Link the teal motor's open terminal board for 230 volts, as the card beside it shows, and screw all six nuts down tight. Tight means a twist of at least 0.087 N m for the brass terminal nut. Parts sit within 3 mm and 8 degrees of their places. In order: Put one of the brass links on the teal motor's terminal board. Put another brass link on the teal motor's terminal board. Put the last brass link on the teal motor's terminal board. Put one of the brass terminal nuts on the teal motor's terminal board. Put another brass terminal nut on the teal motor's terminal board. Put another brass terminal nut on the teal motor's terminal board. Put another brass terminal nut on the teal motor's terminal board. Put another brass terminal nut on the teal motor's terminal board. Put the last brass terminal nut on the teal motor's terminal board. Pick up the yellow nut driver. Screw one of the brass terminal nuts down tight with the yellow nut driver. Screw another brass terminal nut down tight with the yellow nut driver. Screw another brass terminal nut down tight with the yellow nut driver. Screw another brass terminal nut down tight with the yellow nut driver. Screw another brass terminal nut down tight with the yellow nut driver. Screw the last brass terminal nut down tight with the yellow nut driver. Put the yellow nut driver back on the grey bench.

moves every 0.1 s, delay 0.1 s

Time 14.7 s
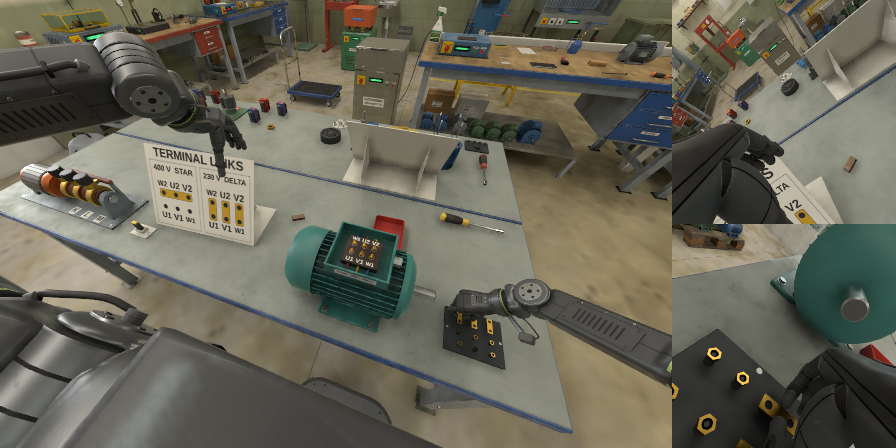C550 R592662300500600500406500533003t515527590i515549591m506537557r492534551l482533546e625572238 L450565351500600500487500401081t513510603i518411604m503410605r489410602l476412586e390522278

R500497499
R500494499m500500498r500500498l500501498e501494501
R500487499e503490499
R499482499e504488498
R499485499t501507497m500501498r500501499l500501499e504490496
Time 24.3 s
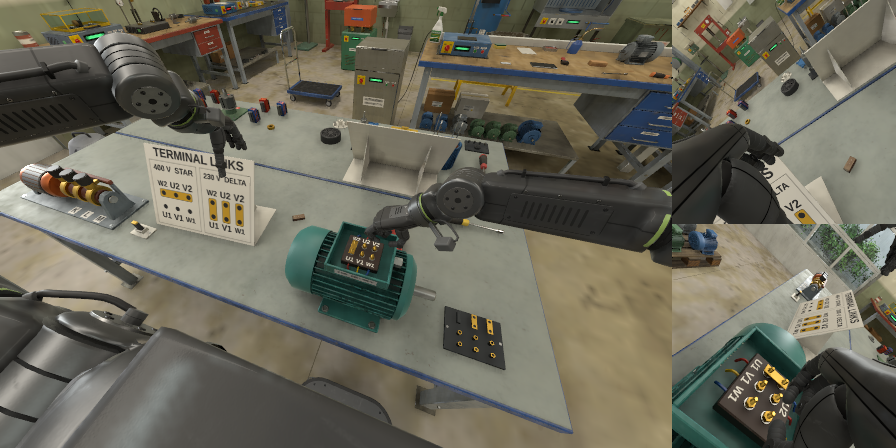C550 R535601320500600501406500535009t515524590i515555592m506536563r492534555l482533550e610538269 L450565351500600500487500401081t513510603i518411604m503410605r489410602l476412586e390522278

R563504479e535509453
R563509479e530512454
R563513479e527514453
R562518479e521515457
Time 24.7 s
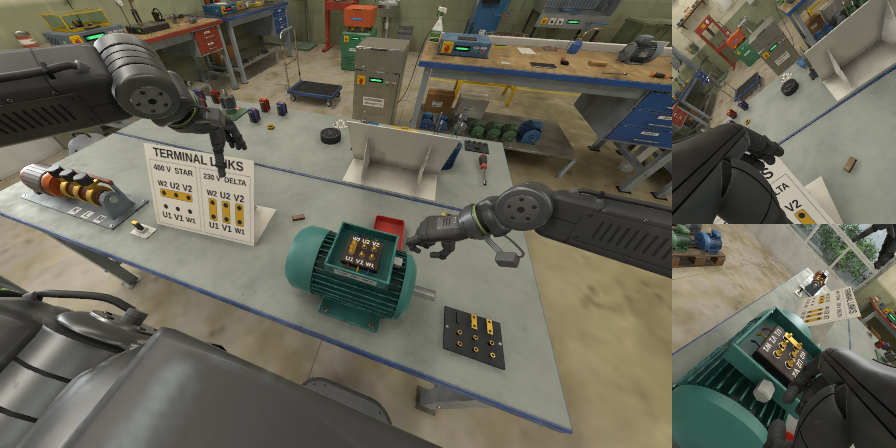C550 R556602314499600501406499535009t515524590i515555592m506536563r492534555l482533550e622541253 L450565351500600500487500401081t513510603i518411604m503410605r489410602l476412586e389522278

R560523479e517515460
R558528480e513515464
R556532481
R552538482
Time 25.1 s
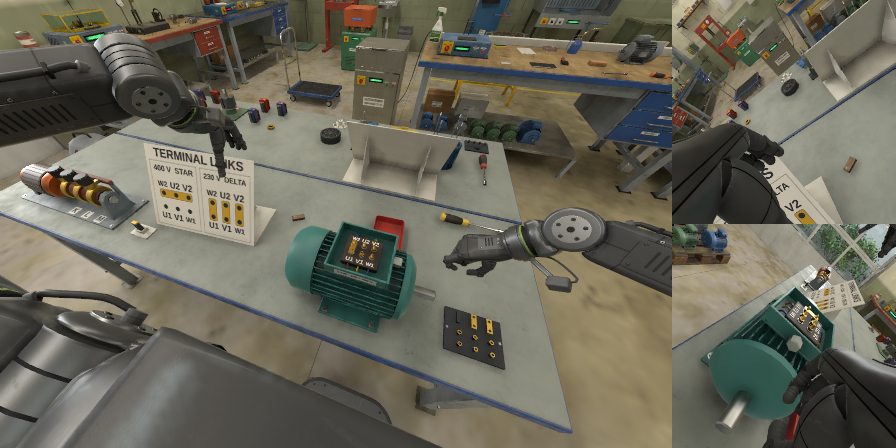C550 R574609308499600500406499535009t515524590i515555592m506536563r492534555l482533550e629547238 L450565351500600500487500401081t513510603i518411604m503410605r489410602l476412586e389522278

R549543483
R544547485
R539551486500499499500
R532555488e498520501
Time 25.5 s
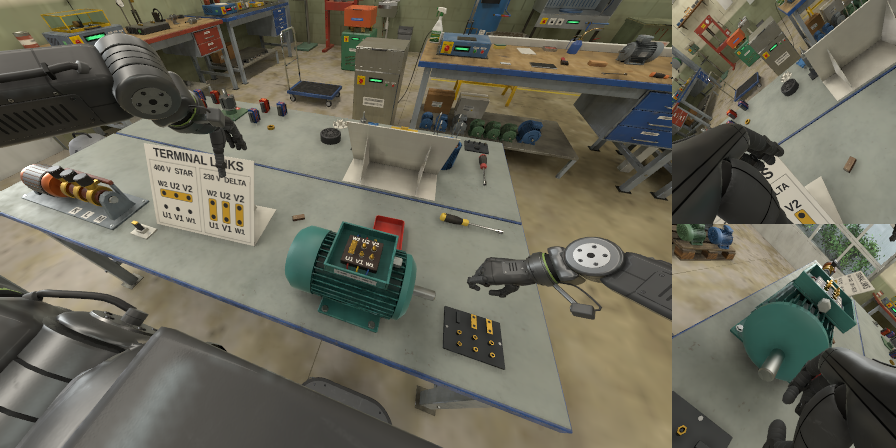C550 R593625302499600500406499535009t515524590i515555592m506536563r492534555l482533550e631553230 L450565352500600500487500401081t513510603i518411604m503410605r489410602l476412586e389522278

R526558490e496522507
R519558493e494523512
R513554495e492526513
R507543496e493521512
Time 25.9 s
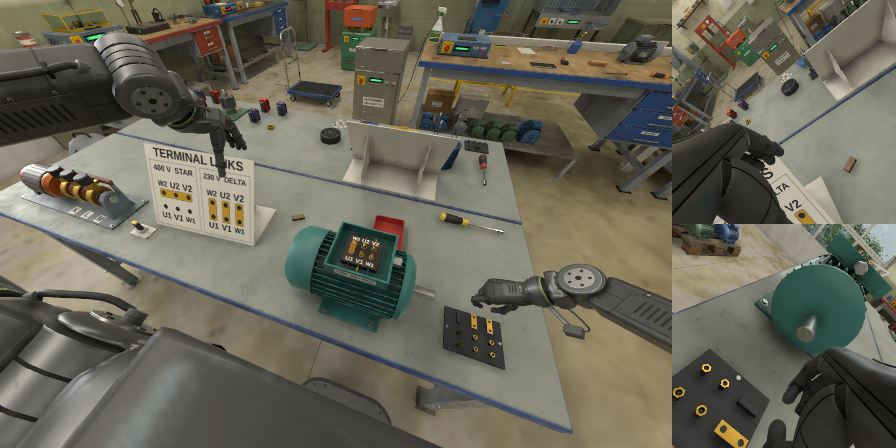C550 R601645299499600500406499534009t515524590i515555592m506536563r492534555l482533550e630560231 L450565352500600500487500401081t513510603i518411604m503410605r489410602l476412586e389522278

R503532497
R501520498
R500513499
hold
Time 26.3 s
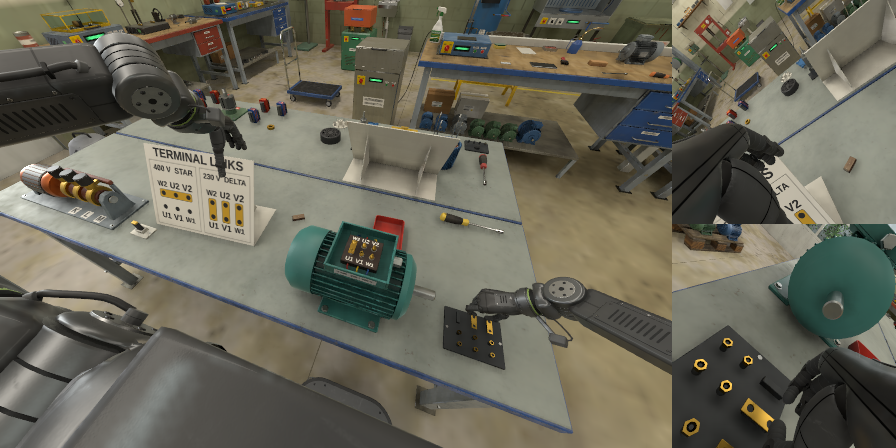C550 R603656298500600500406500534009t515524590i515555592m506536563r492534555l482533550e628567234 L450565351500600500487500401081t513510603i518411604m503410605r489410602l476412586e389522278

hold
R500500500
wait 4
R499499499
R498499500
hold
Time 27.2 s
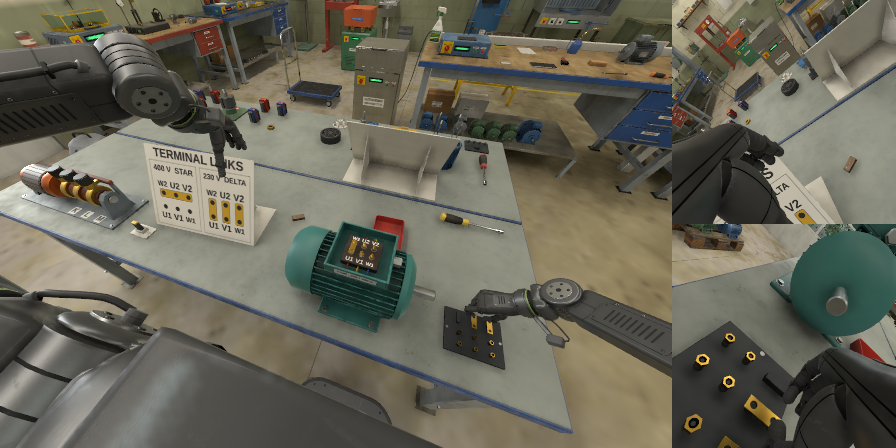C550 R603657298500600500406500534009t515524590i514555592m506536563r492534555l482533550e627568235 L450565351500600500487500401081t513510603i518411604m503410605r489410602l476412586e389522278

hold
hold
hold
R499504497
R498508495
